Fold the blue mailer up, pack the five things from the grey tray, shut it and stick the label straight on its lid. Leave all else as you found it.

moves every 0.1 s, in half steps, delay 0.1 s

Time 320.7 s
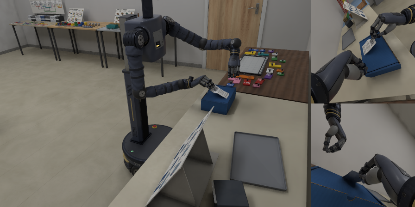C529 R581669604581535454526407476000t513540624i520549625m505551625r488544620l472549609e463668596 L616662627500600500530500595000t514457624i522448626m504448625r488449621l472447609e584629713

R490528505493500488500
R493518504497500491500
R495508503
hold
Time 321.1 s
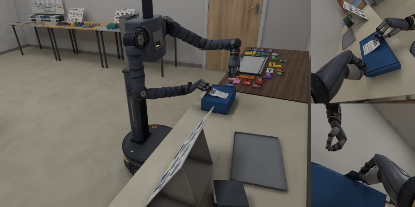C529 R579674605584526453518404480000t513540624i520549625m505551625r488544620l472549609e465668595 L616662627500600500530500595000t514457624i522448626m504448625r488449621l472447609e584629713

hold
Rt506519493
L497500495
L484506468
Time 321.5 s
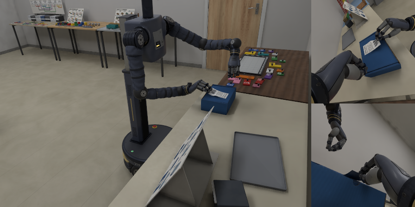C529 R579674605584526453518404479000t513540624i520549625m505551625r488544620l472549609e464668595 L616662627500600500530500595000t514457624i522448626m504448625r488449621l472447609e584629713

L467514436
L458516418
L454516415
L456518418
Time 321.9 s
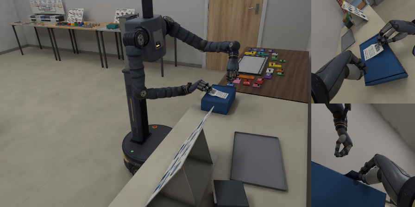C529 R579674605584526453518404479000t514540624i520549625m505551625r488544620l472549609e464668595 L609665613500600500530500595000t514457624i522448626m504448625r488449621l472447609e583631702

L457522422500502500500
L462536430
L468552440
L481546465
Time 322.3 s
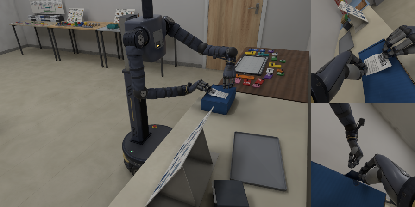C529 R579674605584526453518404479000t514540624i520549625m505551625r488544620l472549609e464668595 L601670598500600501531500595000t514457624i522448626m504448625r488449621l472447609e581632691

L493526488
Rt507519492 L500514500
L501512502
L499512502
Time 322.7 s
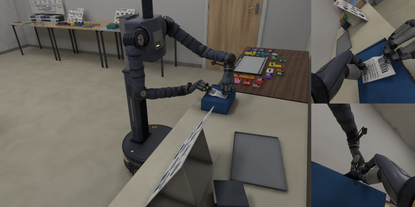C529 R579674605584526453518404479000t514540624i520549625m505551625r488544620l472549609e464668595 L599677594500600500531500595000t514457624i522448626m504448625r488449621l472447609e578634687

L500512500
hold
Lt502489497i499506498m500502499
Lt503482493i499510496m500504498
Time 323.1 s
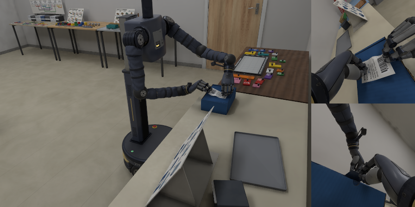C529 R579674605584526453518404479000t514540624i520549625m505551625r488544620l472549609e465668595 L599678594500600500531500595000t514458624i521449626m504449625r488449621l472447609e578635687

Lt503479492i498511495
Rt505515494i500491496m500494497 Lt503483493i498510495
R500498500t502506498i500496499m500498499 L501510502t503483493
R500492500t500499500i500501500m500501500r500501500l500501500 Lt504482492i499511495m501504498
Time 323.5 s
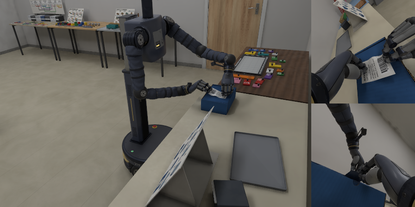C529 R579674605584526453518404479000t514540624i520549625m505551625r488544620l472549609e465668595 L599678594500600500531500595000t513455623i520449625m503449625r488449621l472447609e578635687

R500488500t500498500i500502500m500502500r500502500l500502500
R498488501t500497500i500504500m500504500r500504500l500504500
R483490509t500498499i500507501m500505500r500505500l499505500
R463490520t501494499i500515500m500510500r500515501l499514501
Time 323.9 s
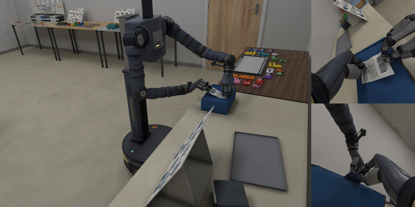C529 R578672605584526452518404479003t514533625i520548625m505554625r488547620l472552609e463668595 L599678594499600500531500595000t513455623i520449625m504449625r488449621l472447609e578635687

R450492527t501496498i500514500l500512500
R447492530t501498498i500510499r499511501
R447496530t501502499r499506501l501504499
R453500524t500503500i501502500m499501500
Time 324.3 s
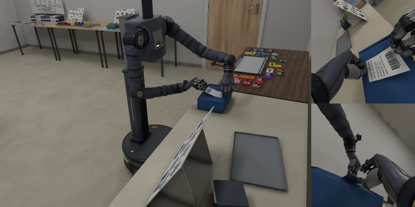C529 R568670610584526453518404479021t515527623i520562625m505563625r488561621l472564609e455668596 L599678594500600500531500595000t512455623i520449625m504449625r488449621l472447609e578635687

R473500513t500503501
R493500504
hold
Rt500501500
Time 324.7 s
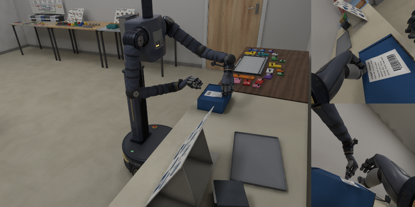C529 R563670613584526453518404479019t515529624i521563625m504563625r487564622l472566609e452668596 L599678594500600500531500595000t512455623i520449625m504449625r488449621l472447609e578635687

hold
Lt503490496i501507498m500502499
Lt502499499i502502500m500499500
R504502499 Lt502500499
Li501501499
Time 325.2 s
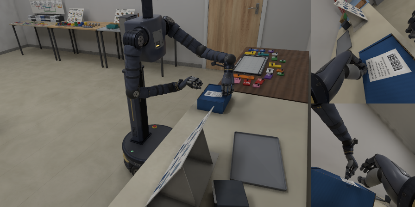C529 R564671613584526453518404479018t515530624i521563625m504563625r487564622l472566609e452668597 L599678593500600499531501595000t513457623i522449626m504448625r488449621l472447609e578635687

hold
hold
Li500501500m500501500
R497510503500498506500 L499504504
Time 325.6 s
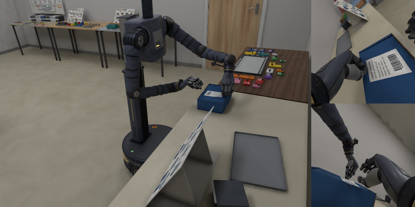C529 R564671613584526453518404479018t515530624i521563625m504563625r487564622l472566609e452668597 L599678593500600499531501595000t513457623i522449625m504448625r488449621l472447609e578635687

R490528512504496520500 L496492505
R484542518509496532500 L486486511
R482544520511494534500 L466488521
R489546516509494532500 L461498524
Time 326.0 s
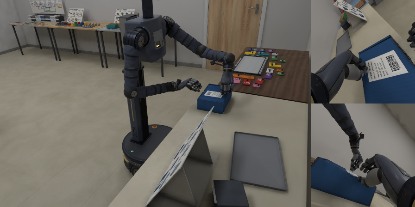C529 R561678616579542456535409476018t515530624i521563625m504563625r487564622l472566609e448668598 L597676595500600500531500595000t514457623i522449626m504448625r488449621l472447609e578635689

R503550505507496527500 L477508514
R513546498505496518500 L495512503
R517532493503498509500 L501514498
R515516492 L499510498
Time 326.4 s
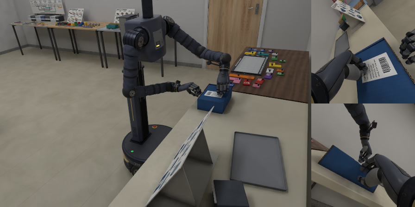C529 R562689616572557461551418473018t515530624i521563625m504563625r487564622l472566609e447668600 L593678598500600500531500595000t514457623i522449625m504448625r488449621l472447609e577638693

hold
L499504502
R500502500
hold
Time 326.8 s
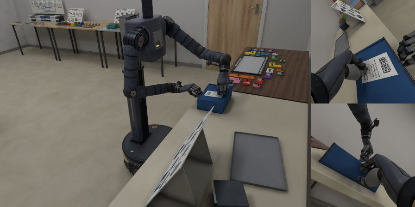C529 R563690616572558461551418473018t515530624i521563625m504563625r487564622l472566609e448668600 L593678598500600500531500595000t514457623i522450625m504448625r488449621l472447609e577638693

R500500500
hold
hold
R498500501
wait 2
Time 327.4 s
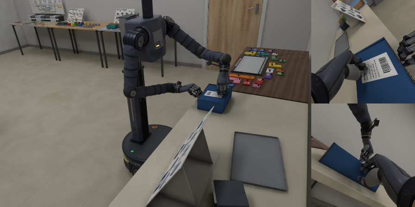C529 R563690616572558461551418473018t515530624i521563625m504563625r487564622l472566609e447668600 L593678598500600500531500595000t514457623i522449625m504448625r488449621l472447609e577638693

hold
L488504507
L477504514
L472504517
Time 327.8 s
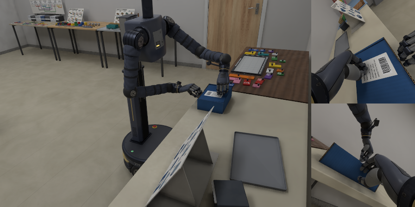C529 R563690616572558461551418473018t515530624i521563625m504563625r487564622l472566609e447668600 L591678598500600500531500595000t514457623i522449625m504448625r488449621l472447609e576639695

R500498500 L472504517
L473504515
L473504515
L470504516
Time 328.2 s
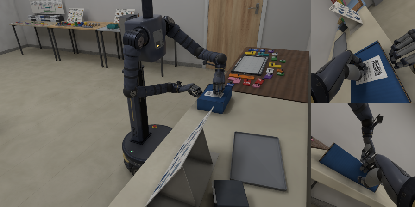C529 R563690616572558461551418473018t515530624i521563625m504563625r487564622l472566609e447668600 L585678602500600500531500595000t514457623i522449626m504448625r488449621l472447609e575641699

L470504516
L473504515
L473502515
L473502515
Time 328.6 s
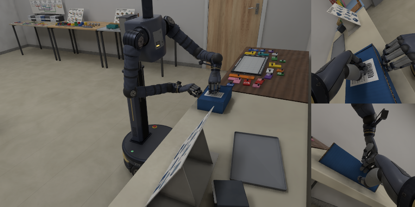C529 R563690616572558461551418473018t515530624i521563625m504563625r487564622l472566609e447668600 L580678604500600500531500595000t514457623i522449626m504448625r488449621l472447609e574643702

L475502513
L484502510
hold
hold
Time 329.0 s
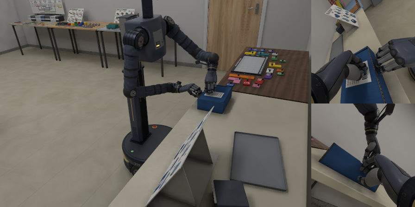C529 R563690616572558461551418473018t515530624i521563625m504563625r487564622l472566609e447668600 L575679607500600500531500595000t514457623i522449626m504448625r488449621l472447609e573644706

hold
L495502490
L491502481
L489504476
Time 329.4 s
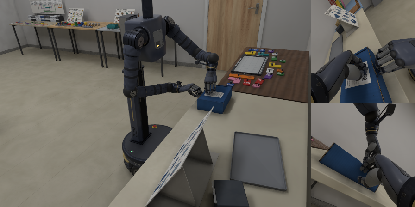C529 R563690616572558461551418473018t515530624i521563625m504563625r487564622l472566609e447668600 L574679605500600500531500595000t514457623i522450625m504448625r488449621l472447609e572645704

L492504477
L509504478500498500500
L527502479
L537502480
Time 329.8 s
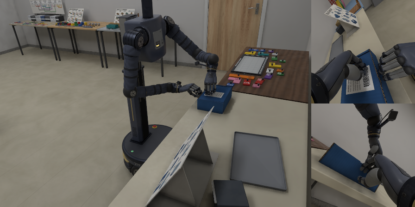C529 R563689616572557461551418473018t515530624i521563625m504563625r487564622l472566609e447668600 L574679601499600500530500595000t513458623i522450625m504449625r488449621l472447609e572644700

L539502480
L539504480
L537502480
L539504480t502490496i499504498m500502499
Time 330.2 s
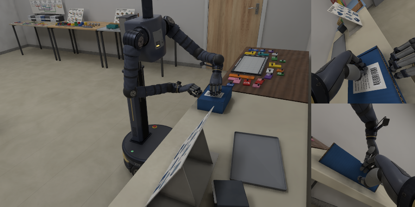C529 R563689616572557461551418473018t515530624i521563625m504563625r487564622l472566609e447668600 L583678596499600500530500595000t513457623i522450625m504449625r488449621l472447609e574641694

L539504480t503483493i498508496m500504498
L539504480t503481492i498509496
L536502484t503483493
L530504505
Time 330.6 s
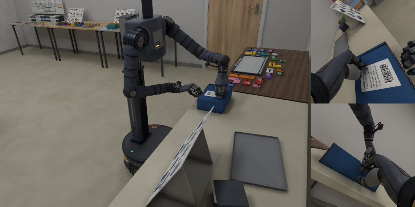C529 R563690616572558461551418473018t515530624i521563625m504563625r487564622l472566609e447668600 L591678592499600500530500595000t513454622i522450625m503449624r488449621l472447609e576638688

L525504526t504484494i499510496m501504498
L522504538t503492498i499506498m501502499
L521504540t502501500i499502499m501500500
L521506540t501501500i499502499
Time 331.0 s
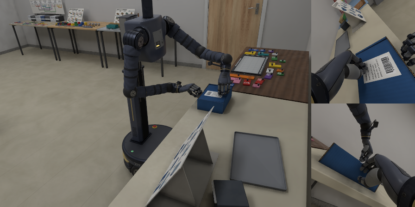C529 R563690616572558461551418473018t515530624i521563625m504563625r487564622l472566609e447668600 L595678598500600500530500595000t513454623i522448626m504448625r488449621l472447609e577638693

L516506538m500501500
L498506533i500502500
L477506527e500508535
L466506523
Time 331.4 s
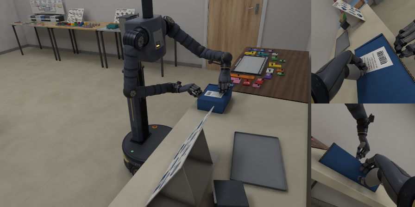C529 R563690616572558461551418473018t515530624i521563625m504563625r487564622l472566609e447668600 L596678604500600500530500595000t513456623i522449626m504448625r488449621l472447609e577639698

L464506523
L464506523
L466506523
L464506523
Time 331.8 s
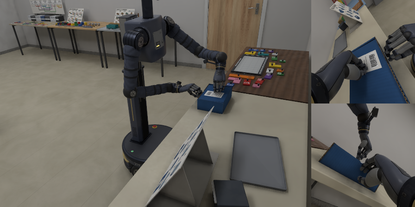C529 R563690616572558461551418473018t515530624i521563625m504563625r487564622l472566609e447668600 L588678609500600500530500595000t513456623i522449626m504448625r488449621l472447609e576641705

L464506523
L464506523
L466502521
L479480513
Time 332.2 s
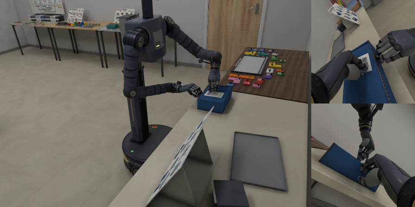C529 R563690616572558461551418473018t515530624i521563625m504563625r487564622l472566609e447668600 L580679614500600500530500595000t513456623i522449626m504448625r488449621l472447609e574643712

L496458507
L513450512
L522456523500500500500
L529458530
